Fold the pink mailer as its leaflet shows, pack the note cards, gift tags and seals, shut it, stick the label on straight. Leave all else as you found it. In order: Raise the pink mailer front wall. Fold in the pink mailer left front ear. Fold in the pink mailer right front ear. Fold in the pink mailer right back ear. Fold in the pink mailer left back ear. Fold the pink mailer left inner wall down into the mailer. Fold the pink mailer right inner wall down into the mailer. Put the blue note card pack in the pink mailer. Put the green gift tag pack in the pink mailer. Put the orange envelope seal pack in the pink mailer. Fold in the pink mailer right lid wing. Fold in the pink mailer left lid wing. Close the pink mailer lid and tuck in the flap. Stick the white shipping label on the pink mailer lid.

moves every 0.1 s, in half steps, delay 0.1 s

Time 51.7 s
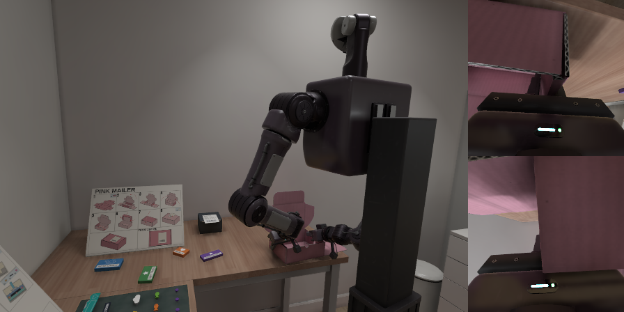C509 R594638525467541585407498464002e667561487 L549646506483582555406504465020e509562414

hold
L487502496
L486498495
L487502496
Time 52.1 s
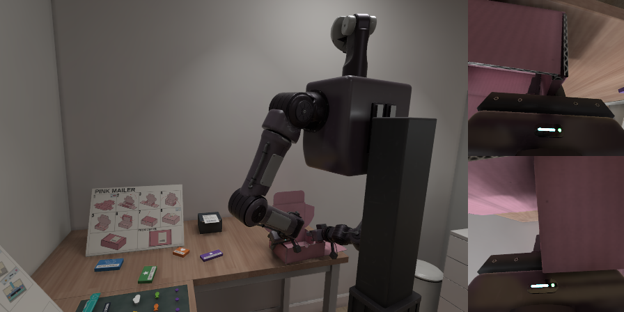C509 R594638525467541585407498464002e667561487 L549646506483582555406504465019e509562414

L489508498
L491508498
hold
hold
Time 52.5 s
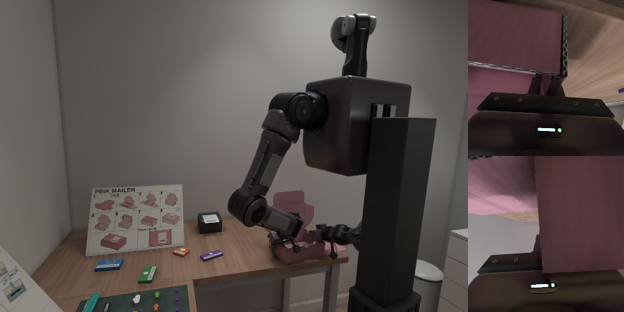C509 R594638525467541585406499465002e667561487 L549646506484582555406504466018e509562413

L487502496
L486498495
L487502496
L491508498
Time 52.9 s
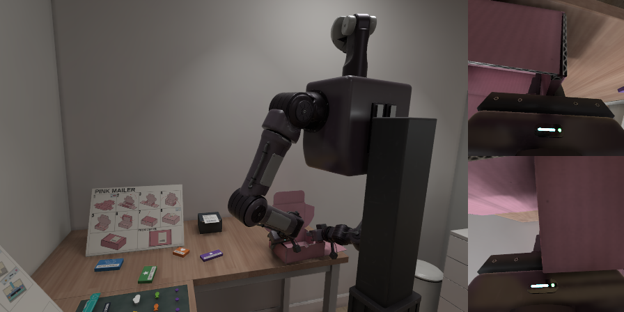C509 R594638525467541585407498464002e667561487 L549646506483582555406504466018e509562413

hold
hold
hold
L488502495
L484498494
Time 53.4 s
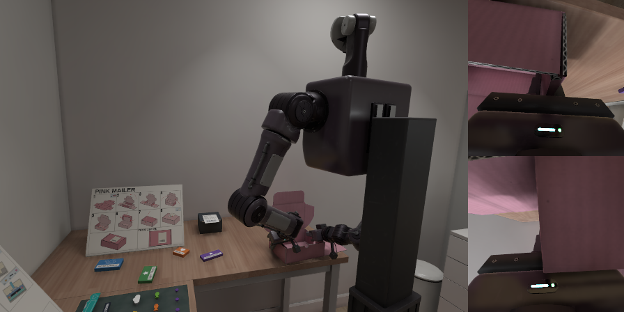C509 R594638525467541585407499464002e667561487 L549646506484582555406504466018e509562413

L487502496
L493508499
hold
hold
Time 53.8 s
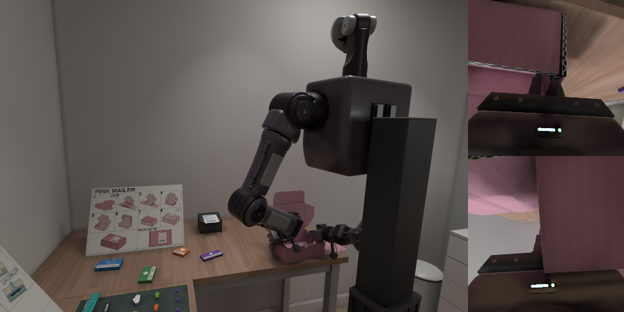C509 R594638525467541585407499464002e667561487 L548646506483582555406504466017e509562413

hold
L494504497498498509510
L494504497498498509505
hold
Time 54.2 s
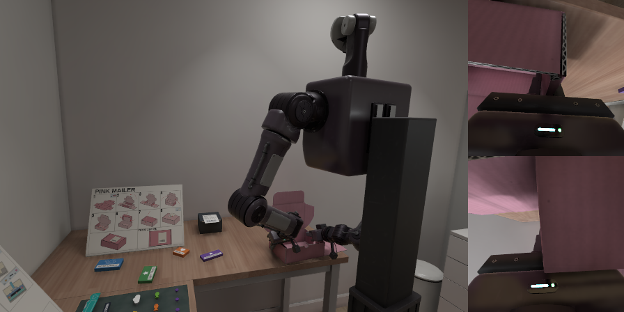C509 R594638525467541585407499464002e667561487 L548646506483582555406504466017e509562413

hold
L497500497
L493498496
L487498494
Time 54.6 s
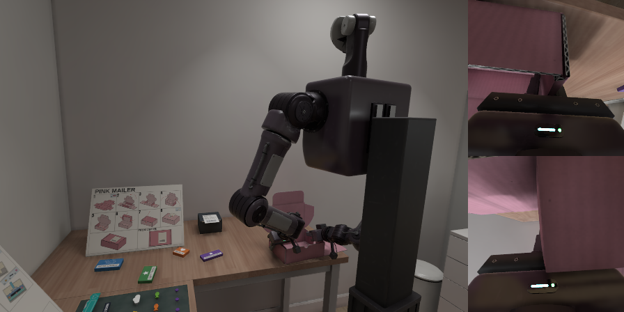C509 R594638525467541585407499464002e667561486 L548647506481582554406501465022e510563414

L484498494
L481498494
L478498494e486494501
L478500494
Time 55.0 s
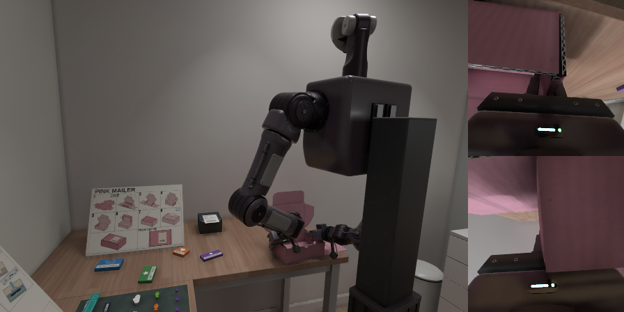C509 R594638525466541585407498464002e667561487 L548646505481582554406501466023e509562414

R507502507 L483500495
hold
hold
L493502499
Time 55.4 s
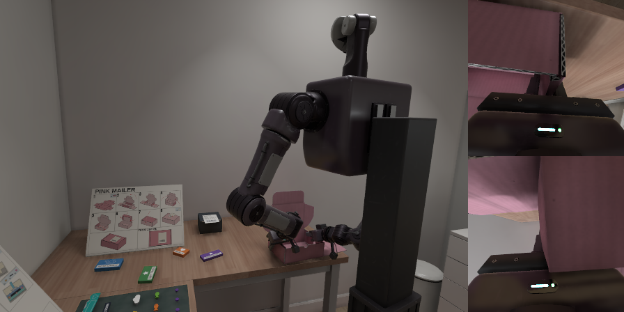C509 R593638525466541585407498463002e667561487 L547646505482582554406502466023e508562414

L501504501
L506504503499498507500
L510502501
hold
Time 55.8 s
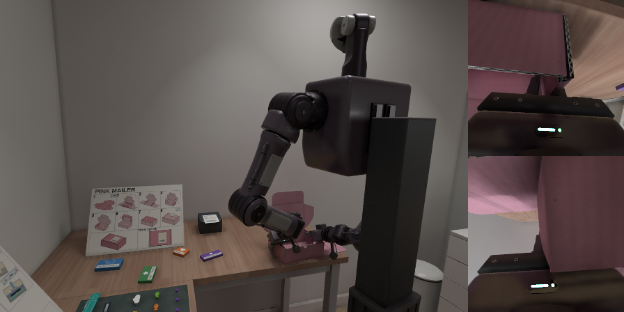C509 R594638525467541585407499464002e667561486 L547647506479582554406499465022e510563415

hold
L507500498500500500485
hold
hold
hold
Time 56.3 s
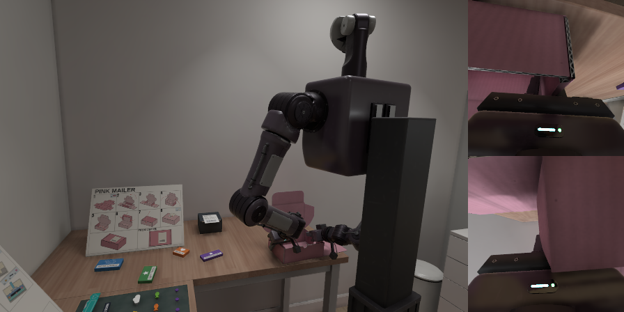C509 R594638525468541585406499465002e667561486 L548647506479582553406499465019e510563416

hold
L506500500500498500500
L503498500501498496500
L503498500503498494500
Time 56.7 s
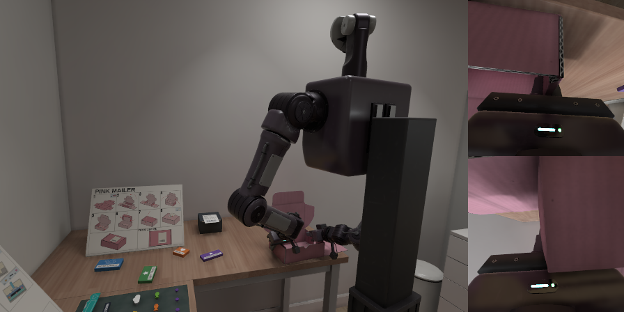C509 R594638525468541585406500465002e667561486 L548647505482582554406502466010e509563415

L501496501504498493500
L501496501504498493500
hold
hold
L501500501500498500500
